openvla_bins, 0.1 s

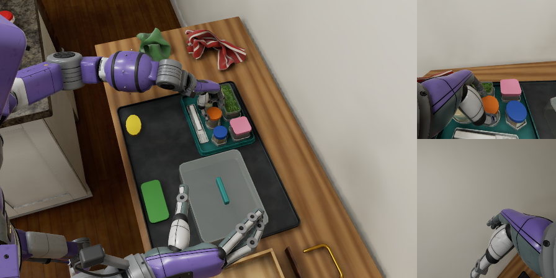R 16 97 552, 37 -70 61, 93 29 -23, 96, tips 15 -12 123, 21 106 124, 4 106 125, -13 107 122. L 20 -89 1185, 22 73 65, -74 56 -38, 29, tips 15 -15 124, 15 -72 125, 6 -45 63, -10 -42 56. Base. Camera 1897, 4 -53 -85

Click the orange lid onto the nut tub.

128 128 128 128 128 128 255 128 128 128 128 128 128 128 128 128 128 128 128 128 128 128 128 128 128 36 128 128 128 128 128 128 128 128 128 128 128 128 128 128 128
